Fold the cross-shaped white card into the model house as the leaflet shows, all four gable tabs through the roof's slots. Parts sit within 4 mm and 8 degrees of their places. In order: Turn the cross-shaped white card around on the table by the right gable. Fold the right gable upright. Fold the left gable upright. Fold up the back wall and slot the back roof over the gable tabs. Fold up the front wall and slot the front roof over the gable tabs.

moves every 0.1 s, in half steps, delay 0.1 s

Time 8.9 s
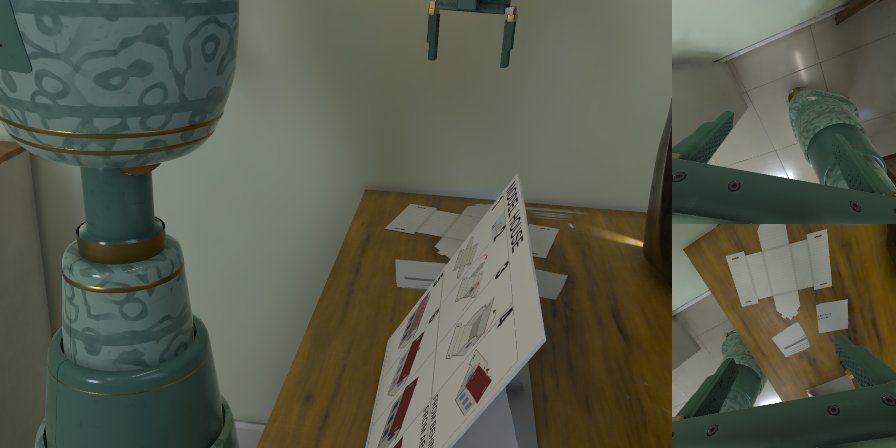C522 R554557575500600500592500461110e544475509 L411595620500600501572500431110e343544592

hold
L508500497
L522498493498498496500
L542496489497498492500e520508507
L560494483496498489500e531512513
L576492476495496485500e541516517
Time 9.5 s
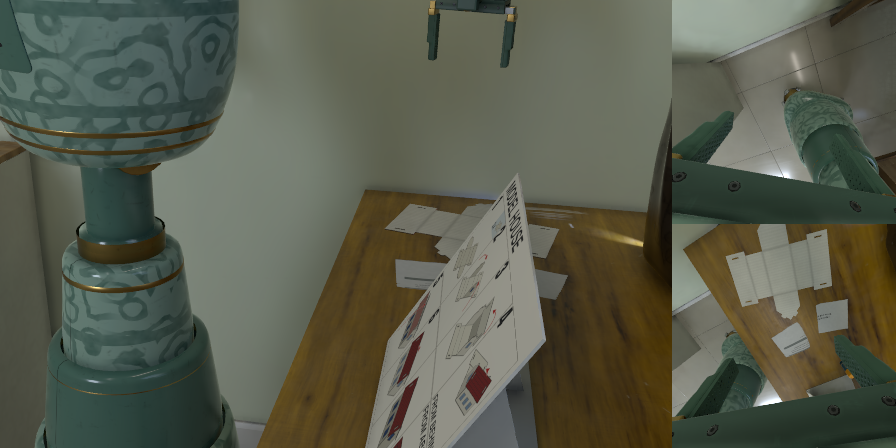C522 R554557575500600500592500460110e544475509 L417594618504600499573496432110e348546593

L593486469494496482500e551518520
L608478464493498481500e563516523
L620470456491498479500e574512527
L630462448490500478500e583508532
L633452441491502477500e590502536
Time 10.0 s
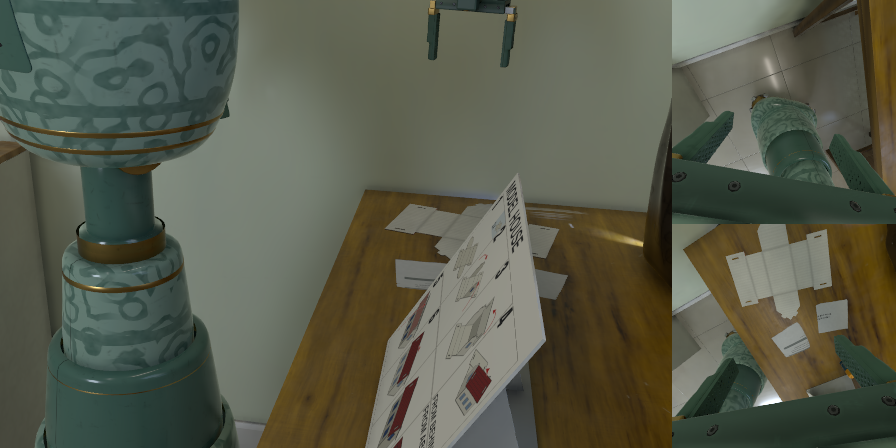C522 R554557576500600500592500460110e544475509 L446589609521598493573480434110e367550601

L631442434493504478500e598494540
L627434427494506482500e605484541
L618432422496508483500e608472541
L605432419500510484500e608458541
L591436420503510487500e608446541
